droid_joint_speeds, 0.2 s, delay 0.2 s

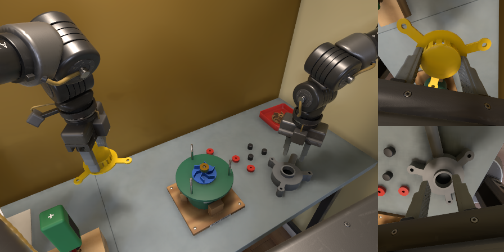R joints 120 35 -116 134 -68 12 63, 400 -231 897, -1 0 -100, -84 -55 0, 35. L joints 136 30 -130 103 -68 35 40, 517 282 1020, 0 0 -100, 90 -43 0, 55. Torso joints 627. Camera 70 231 1432, 71 -29 -65, -41 -91 -4

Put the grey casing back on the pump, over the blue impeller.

[0.00, 0.01, 0.00, 0.00, 0.00, 0.00, -0.03, 0.68, 0.00, -0.01, 0.00, -0.01, 0.00, 0.00, 0.00, 0.59, -0.001]
